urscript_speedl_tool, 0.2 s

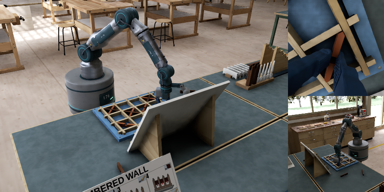R 132 805 1316, 4 100 -1, 97 -4 -22, 11. Base. Camera 825, 0 47 88, 100 0 0

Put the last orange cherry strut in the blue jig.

speedl(in_tool([0.000, -0.002, 0.026, 0.00, 0.00, 0.00]), a=5)
rq_move(255)
set_base([0.000, 0.000, 0.00])
